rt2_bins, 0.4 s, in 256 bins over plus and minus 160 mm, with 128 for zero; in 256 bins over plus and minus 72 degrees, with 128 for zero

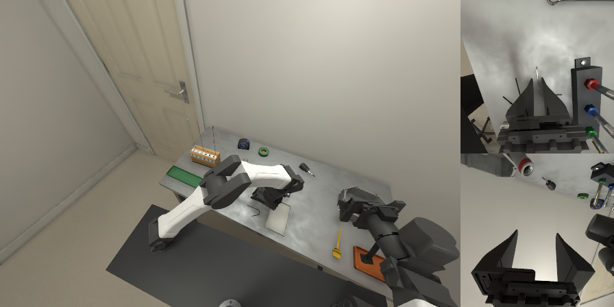R 356 -292 202, 94 17 -29, -20 98 -8, 75. L 363 33 24, 5 26 -97, 99 -16 0, 17. Camera 27 26 703, 61 22 -76, 34 -94 0

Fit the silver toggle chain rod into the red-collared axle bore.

0 128 128 128 128 128 128 0 128 129 120 128 128 128 198
